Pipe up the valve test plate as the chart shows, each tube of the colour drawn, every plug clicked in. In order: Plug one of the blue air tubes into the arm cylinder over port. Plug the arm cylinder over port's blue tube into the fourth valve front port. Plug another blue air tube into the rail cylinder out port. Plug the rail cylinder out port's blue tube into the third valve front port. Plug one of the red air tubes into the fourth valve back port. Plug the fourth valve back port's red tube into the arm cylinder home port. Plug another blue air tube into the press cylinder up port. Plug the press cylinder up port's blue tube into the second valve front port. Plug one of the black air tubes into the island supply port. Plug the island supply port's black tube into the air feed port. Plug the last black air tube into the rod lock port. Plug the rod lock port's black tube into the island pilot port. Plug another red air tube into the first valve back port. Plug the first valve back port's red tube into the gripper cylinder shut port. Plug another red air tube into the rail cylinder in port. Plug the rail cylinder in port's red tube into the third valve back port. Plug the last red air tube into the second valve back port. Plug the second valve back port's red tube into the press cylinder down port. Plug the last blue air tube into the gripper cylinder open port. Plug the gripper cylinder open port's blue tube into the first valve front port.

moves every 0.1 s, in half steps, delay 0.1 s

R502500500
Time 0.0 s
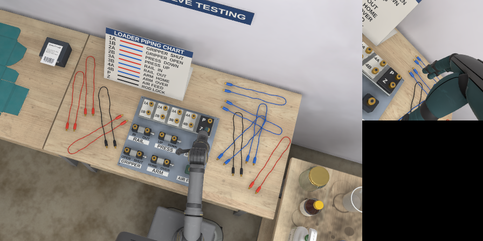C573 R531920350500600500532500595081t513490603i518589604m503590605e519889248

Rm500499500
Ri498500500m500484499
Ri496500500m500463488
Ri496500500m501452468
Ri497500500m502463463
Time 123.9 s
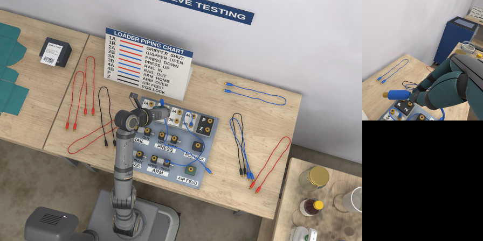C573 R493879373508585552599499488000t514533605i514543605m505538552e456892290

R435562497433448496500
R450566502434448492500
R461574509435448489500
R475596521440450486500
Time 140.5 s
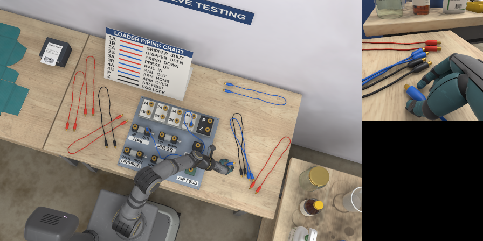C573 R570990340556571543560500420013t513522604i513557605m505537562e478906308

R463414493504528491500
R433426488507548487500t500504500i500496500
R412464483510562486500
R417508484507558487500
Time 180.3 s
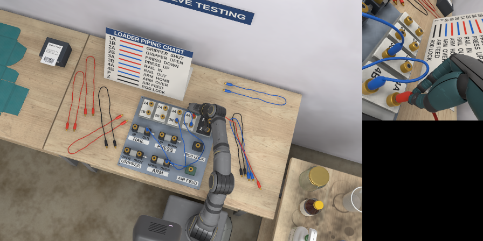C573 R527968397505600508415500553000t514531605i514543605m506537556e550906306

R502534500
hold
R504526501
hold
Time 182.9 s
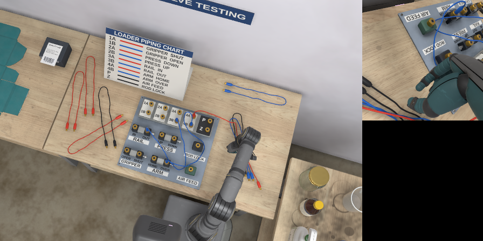C573 R578955345540591497408540498006t513526604i513553605m506537562e548892281

R625516398462478520500
R607548415460474531500
R585584436456472539500
R554614464459478542500
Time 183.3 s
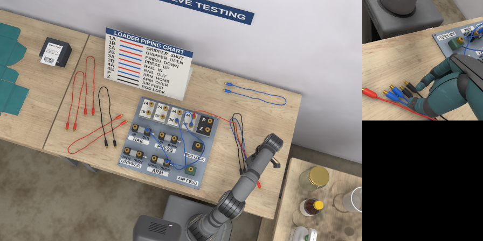C573 R596959329531594483406527480006t513526604i513553605m506537562e557896283

R528624484465484535500
R511612496476492525500
R502588500482496516500
R502554500
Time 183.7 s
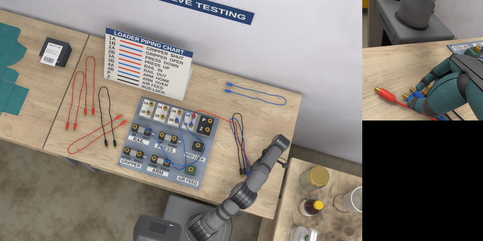C573 R601978325515593467405504469006t513526604i513553605m506537562e571908293

R500528500
hold
hold
hold
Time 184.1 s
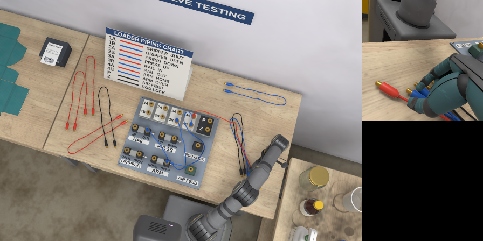C573 R601983325512593464405500468006t513526604i513553605m506537562e574913296

hold
R501508494
R503520488500502502500
R504534482
R505540481
R504538482
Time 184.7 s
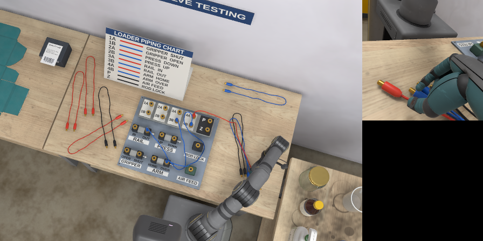C573 R601985324512593464405500469006t513526604i513553605m506537562e575913295

R503528488
R501516494
hold
hold
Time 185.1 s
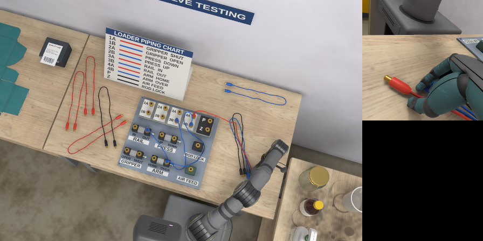C573 R602990322511593464405500469006t513526604i513552605m506537562e576914295

Rt500504500i500496500
hold
R500502498i500496500
Rt499504500i500496500
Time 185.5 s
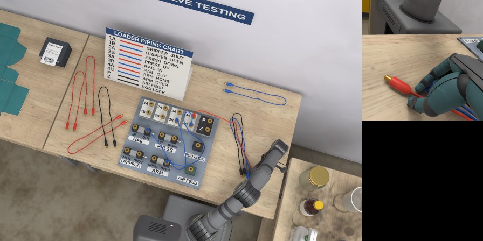C573 R602990322512593464405500469004t513527604i513550605m506537562e576914295

Rt499504500i500496500
Rt499504500i500496500
Rt500505500i501495500
Rt500506500i501495500
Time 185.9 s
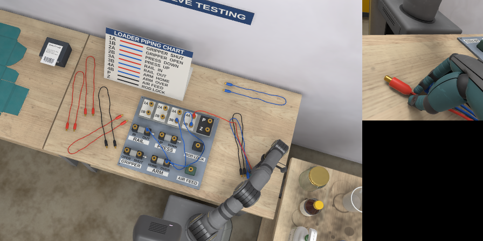C573 R602990321512593464405500469000t513529605i514546605m506537562e576914295

Rt500506500i501495499
Rt499508499i501494498
Rt499509499
Rt499509498i500497499
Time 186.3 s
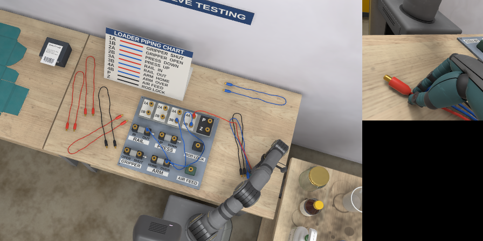C573 R602990322512593464405500469000t514531606i514544606m506537562e576914295

Rt500509497i501492497
Rt500514495i502485495m500500497
Rt501515495i503484494
hold
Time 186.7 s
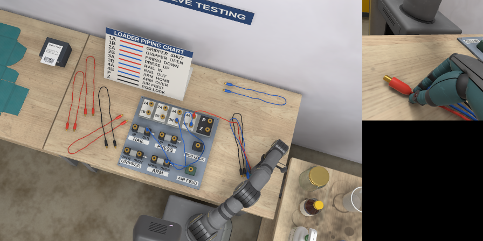C573 R602990321512593464405500469000t513533606i514546606m506537561e576914295

Rm500500497
hold
Rm500500497
R502500499500500500500t498515495i499486494m500500497
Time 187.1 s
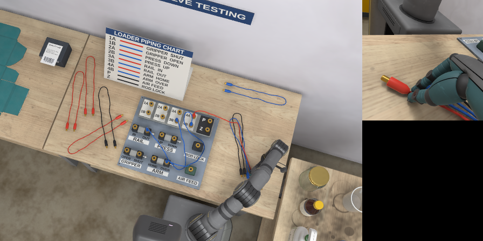C573 R601990322512593464405500469000t516533606i517545606m506537557e576914295

R500480498503500497500t498514495i499487495
R500454500506498491500t499513496i500488496m500500498
R498416500510496482500t500511497i502489497
R496386499514496475500t500510497i501491497
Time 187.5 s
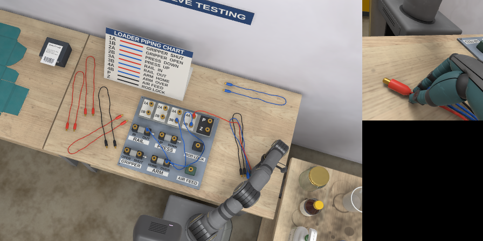C573 R602989321512593465405501469000t513533606i514545606m506537555e574912294

R496364499513504462500m500500502
R495356503510512451500
R496370509504524441500
R496392516497536436500m500500501
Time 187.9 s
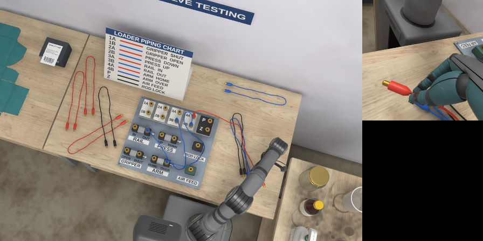C573 R602969321530591472407521470000t513533606i514545606m506537555e564901287

R499420520495544437500t500511497i502490497
R504440526492552438500
R508456529494554441500
R509466533497558442500t500510497i501491497
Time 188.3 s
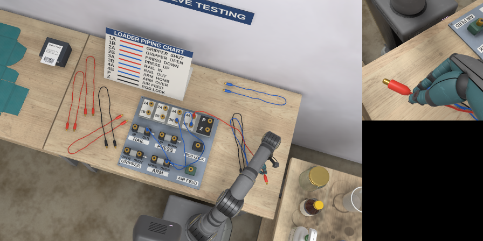C573 R602953324552576461416553489000t513532606i514545606m506537556e556896285

R510476535499558442500
R510484537503560443500m500500501
R513492540505560444500
R513496540507560444500
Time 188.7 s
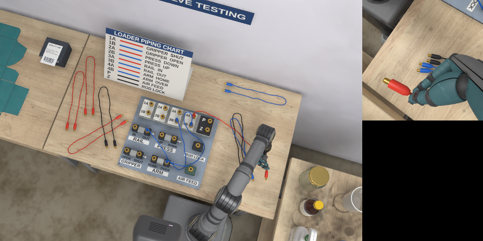C573 R604947329558557442437577512000t513532606i514544606m506537556e554897288

R515500541509560445500
R515502541511558445500
R515502539515556448500
R514502534516550452500
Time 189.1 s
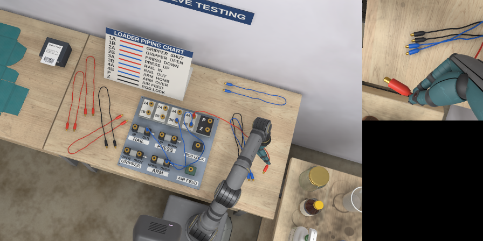C573 R606947335551543426471590532000t513532606i514544606m506537557e555900294

R512500528514542460500
R509500521512532468500
hold
R502500507505508489500
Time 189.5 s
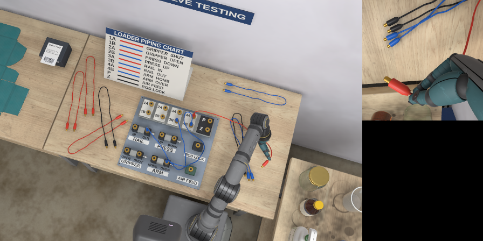C573 R607947339542538417500591542000t513532606i514544606m506537557e555903299

hold
hold
hold
hold
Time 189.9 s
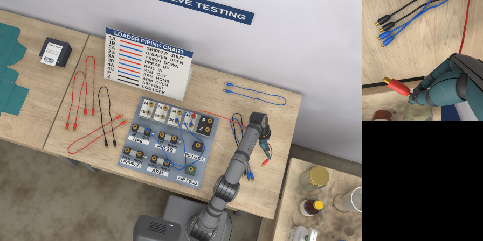C573 R607947340539537416509589544000t513532606i514544606m506537557e554903299

hold
B498503500
B496510500
B492518500
B488527500
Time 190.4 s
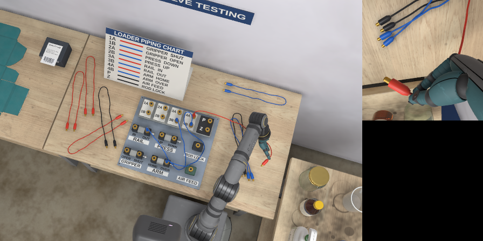C573 R607947340539538416508589544000t513532606i514544606m506537557e553903299

B485534500
B482541500
B479548500
B476554500
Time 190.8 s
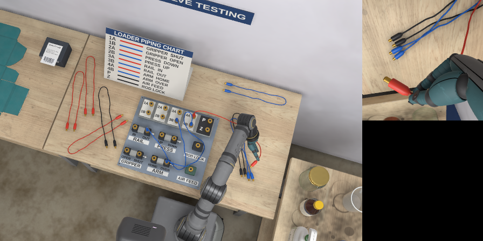C573 R593947338539538416508589544000t513532606i514544606m506537557e539903297

B474559500
B472563501
B470566501
B469569500
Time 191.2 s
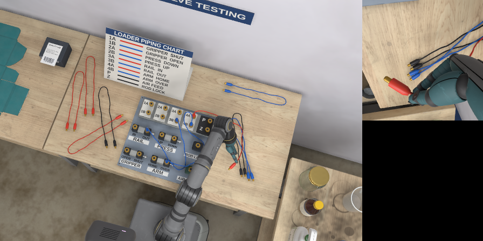C573 R568947335539538416508589544000t513532606i514544606m506537557e514903295

B469570500
B469571500
B469570501
B469569500
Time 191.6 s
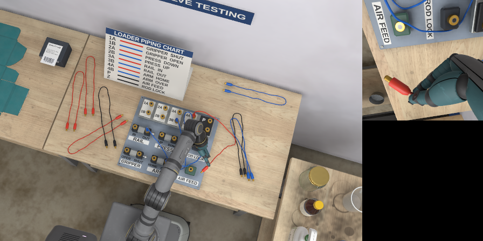C573 R541947332540538416508589544000t513532606i514544606m506537557e484903291

B470567500
B472563500
B474559500
B477553500
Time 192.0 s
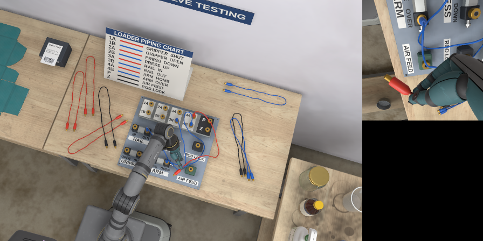C573 R508947328540537416509589544000t513532606i514544606m506537557e455903287

B479548500
B482541501
B485534500
B488526500
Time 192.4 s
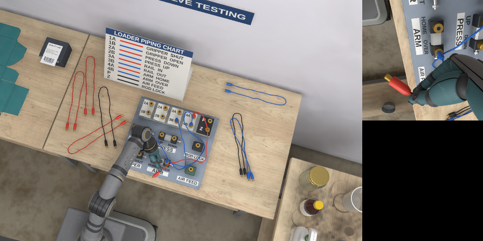C573 R486947326540537416508589544000t513532606i514544606m506537557e433903285

B492518500
B495510500
hold
hold
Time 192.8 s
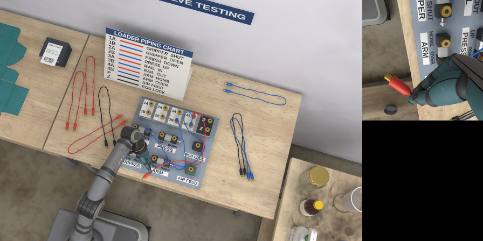C573 R477947325540537416509589544000t513532606i514544606m506537557e424903284

hold
hold
hold
R503498505507508496500
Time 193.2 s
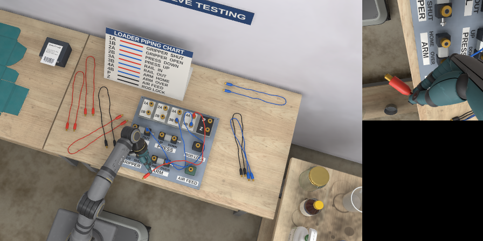C573 R478947325540538416508589544000t513532606i514544606m506537557e424903284

R504498509517516490500
R508498516529528482500
R509496521535534475500
R512496528540542469500
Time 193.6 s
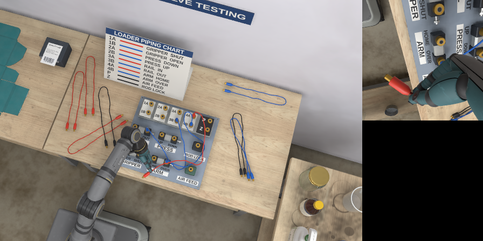C573 R478947326536542416515586549000t513532606i514544606m506537557e424903283

R511496531542544463500
R512496536541548458500
R512496536537548455500
R513498538534548453500
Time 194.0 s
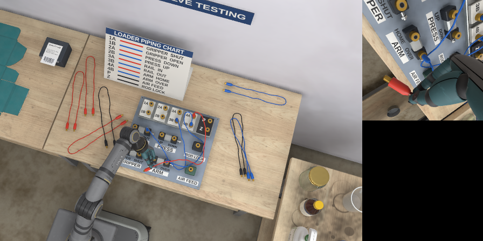C573 R479947331525554420543568559000t513532606i514544606m506537557e423902283

R512502538529548447500
R512508538525548446500
R511514533520550443500
R510522529516550442500
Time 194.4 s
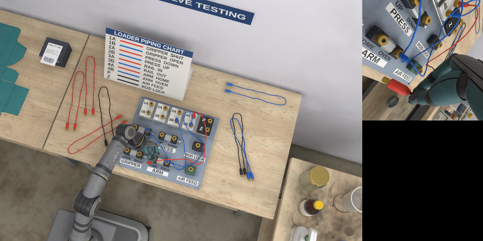C573 R481947336520561424571545555000t513532606i514544606m506537557e420904287

R507534524512548443500
R504554517506542448500
R502572511503534460500
R501578504500522473500
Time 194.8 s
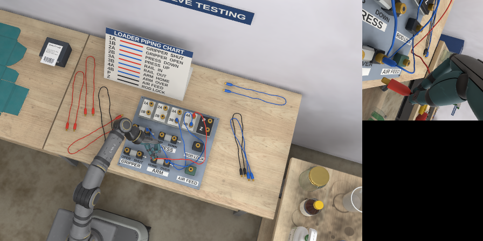C573 R482952341518562423594511532000t513532606i514544606m506537557e418911295

R502568500
R500546498
hold
hold
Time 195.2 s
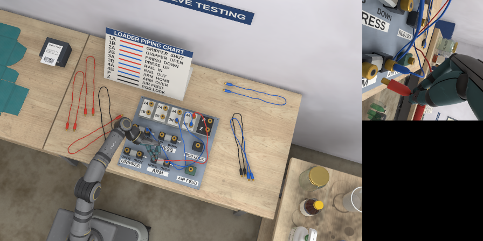C573 R482963342518560422597500522000t513532606i514544606m506537557e418917300

R502502500
hold
hold
hold
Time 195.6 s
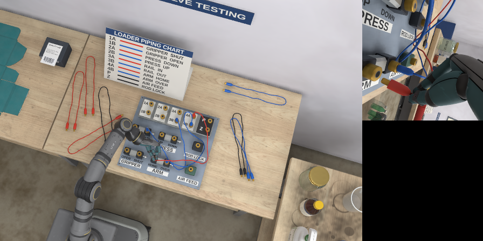C573 R482964342518560422597500522000t513532606i514544606m506537557e418917301

hold
R501500502
R502502507
R502504507
R502506507
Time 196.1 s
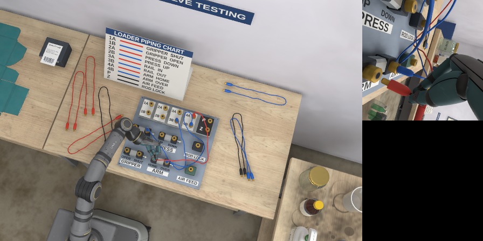C573 R482964342518560422597500523000t513532606i514544606m506537557e418918301

R501508502
R502508500
R502508500
R502508500
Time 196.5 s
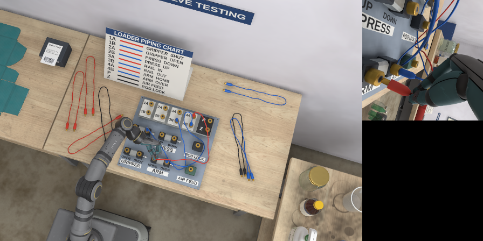C573 R483966343518560422597500523000t513532606i514544606m506537557e418919302

R500508500
hold
hold
R500502502
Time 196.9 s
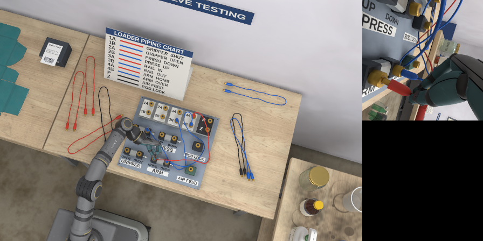C573 R483967343518560422597500523000t513532606i514544606m506537557e418919302

R497500503
R494502507
R491502510
R488502514
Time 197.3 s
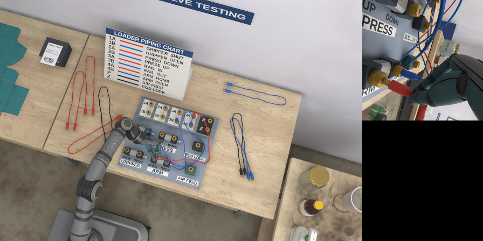C573 R482967343518560422597500522000t513532606i514544606m506537557e418920302

R488504514t500511497
R491506512504500501500
R494504507516500504500t501512497i502491497m500500499
R498502501533500508500
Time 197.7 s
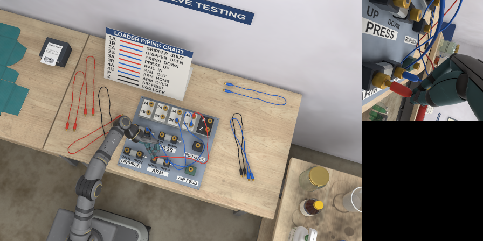C573 R480967345518560422597500523000t510533606i514543605m506537557e418921303

R501498494556500513500
R503496488578500519500i501492497
R503496486591500522500t503511497i501491497
R502498484597500523500
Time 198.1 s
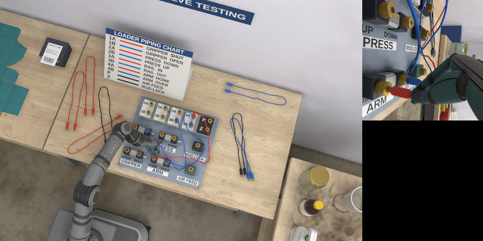C573 R481967345515578439597499523000t510534606i515542605m506537556e417912296

R501500486586500520500t505511497m500500499
R501498488568500516500t505510498
R499498494543500510500
hold
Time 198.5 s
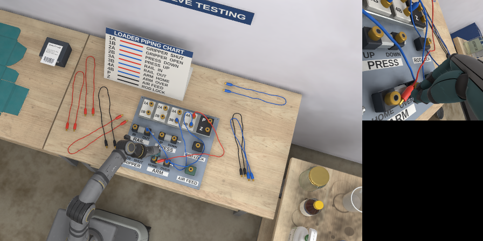C573 R480967345504599486597500523000t508537605i515538604m506537556e416898279

Rt505501499i499504501m500499502
Rt505500500m500499504
Rm500499505
hold
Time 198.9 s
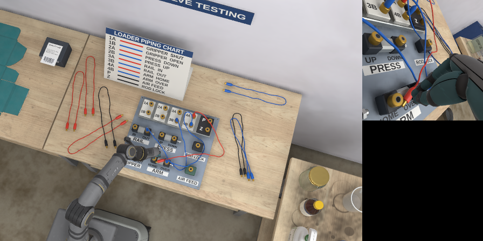C573 R480968345502600492597500523000t508535605i515539604m506537558e416896276

Rm500500503
hold
hold
Rt504501499i500504501
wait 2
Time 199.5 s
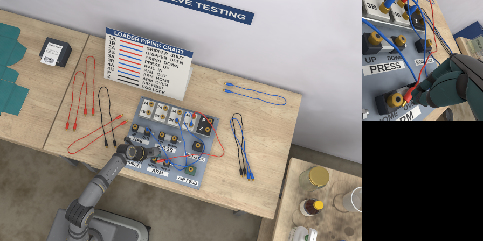C573 R480967345502600492597500523000t508535605i515539604m506537562e416896276

Rt504501500
Ri500504501
hold
hold
Ri500505501
hold
Rt503501500
hold
hold
hold
hold
hold
hold
hold
Rt503500500
hold
hold
Rt503501500
Ri500504501
hold
hold
hold
hold
hold
hold
hold
hold
hold
hold
hold
hold
hold
hold
hold
Ri500505501
hold
hold
hold
hold
hold
hold
hold
Ri500504501
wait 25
Rt503502499i500503500
hold
Ri500502500
Rt502502500
Ri500502500
Rm500500499
Rt502502500i500503501
Rt502501500i500504501
Ri500504501m500500501
hold
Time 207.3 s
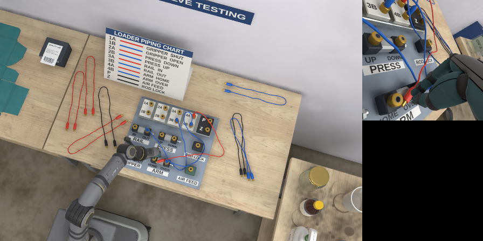C573 R480968345502600492597500523000t509534604i516540605m506537562e416896276

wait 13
Rt503501500
hold
hold
hold
Ri499502500
hold
hold
Ri500503501
hold
hold
Rt502504498i500499499m500500499
Rt502505499m500500498
Rm500500497
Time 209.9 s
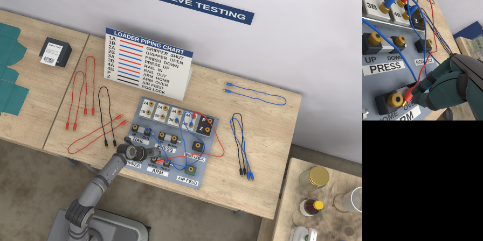C573 R480968345502600492597500523000t509535604i516541605m506537562e416896276

Rt502502500i500502500m500500499
Rt502501500i500504501
Rt502500500m500500502
hold
hold
Rt502502499
hold
Ri500502500
Rt502503499i500501500
hold
hold
Rm500500499
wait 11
Ri501502500
Rt502502499
hold
Ri500502500
Rt501503499i500501500
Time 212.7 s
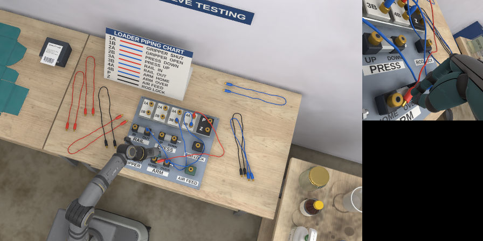C573 R480968345502600492597500523000t509534604i517540605m506537561e416896276

Ri500501500m500500499
Ri500501500
Rt502504499m500500499
Rm500500499
hold
Rt502503499i500502500
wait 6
Rm500500499
hold
Rt501503499
hold
Ri501502500
Ri501502500
hold
Ri500502500
Ri500502500
Ri500502500
Ri500502500
hold
hold
hold
hold
Ri500501500
hold
Rt502503500
Ri500502500
Ri500502500
Rt502502500i500503501
Rt502501500i500504501m500500501
Rm500500502
Ri500502500
hold
hold
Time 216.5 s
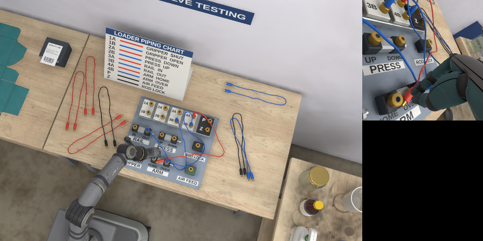C573 R480968345502600492597500523000t509534604i517541605m506537561e416896276

Ri500503500m500500501
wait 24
Ri499502500
Rt502502500
hold
hold
Rt502501500i500503501
Rm500500501
Rt502502499i500502500
Rt502505499i501498499m499500500
Rm500500498
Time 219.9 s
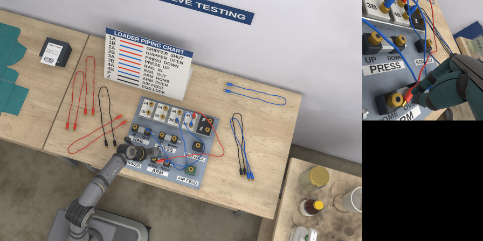C573 R480968345502600492597500523000t510535604i516542605m506537562e416896276

Rt502502500i500501500
Rt502500500i499504501m500500499
Rm500500501
hold
Ri500502500m500500502
Rt501502499m500500501
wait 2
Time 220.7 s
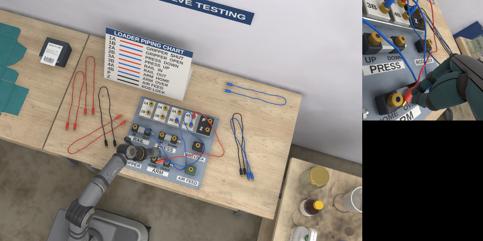C573 R480968345502600492597500523000t509534604i516541605m505537562e416896276

Rt502503499i500501500
hold
Rm500500499
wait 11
Rt501502499
hold
Ri501502500
Rt502503499i501501500
Rm500500499
Ri500501500
Rm500500499
Rm500500499
hold
Rm500500499
hold
hold
hold
hold
hold
hold
R502476500i501502500
R502452500500496500500t501499500i500504501m500500501
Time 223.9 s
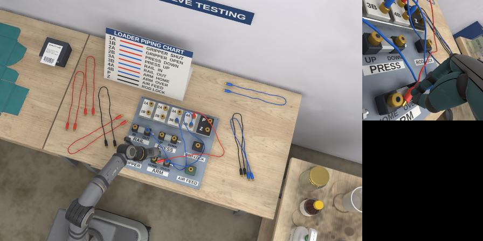C573 R480968345502600492597500523000t509534603i517540605m505537559e416896276

R504434499500480500500t501491501i500512502m500500502
R507432498498460500500t501486501i499519502m500500503
R509450498496442499500i499518501
R511468496494432499500t501492500i498511499
